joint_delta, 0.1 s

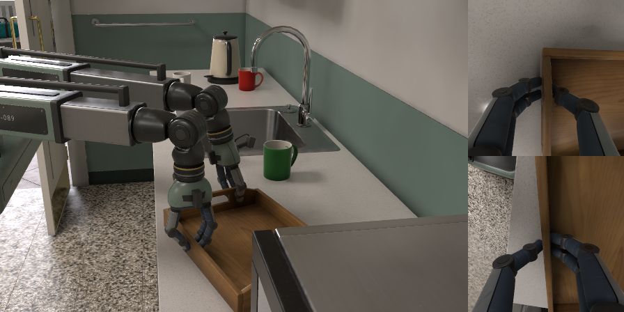R joints 27 90 130 0 -90 -45, 541 -422 35, 0 0 -100, 95 31 0, 6, tips 0 -11 145, 12 12 146, -12 12 146. L joints -34 90 255 -5 -76 142, 668 -225 38, 24 -6 -97, 28 -95 13, 6, tips 0 10 145, 12 -13 147, -12 -12 146. Torso joints 677. Camera 479 -1337 582, 15 92 -36, 99 -16 1

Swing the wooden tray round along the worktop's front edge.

R503500480500500592494t500515493i500488495m500488495 L488493497481558420494t500486493i500514494m500511496
